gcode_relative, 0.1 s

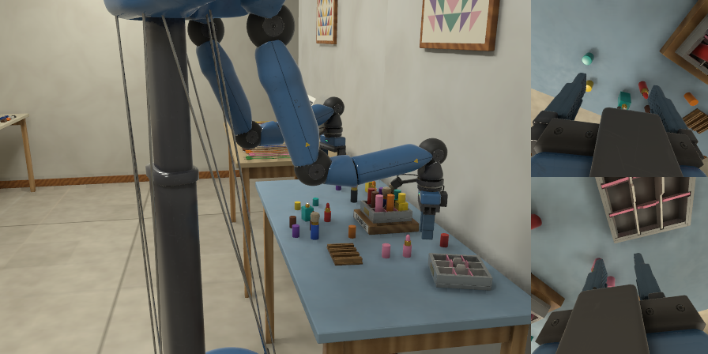R 479 -368 105, 1 0 -100, -63 -77 0, 42. L 514 139 161, 0 0 -100, 0 -100 0, 94. Base. Camera -488 -1294 625, 44 86 -27, 89 -46 -1

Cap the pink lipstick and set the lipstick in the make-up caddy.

T1 G91 G1 X-11.4 Y22.3 Z-1.5 A0.2 B0.2 C-0.8 S42.3
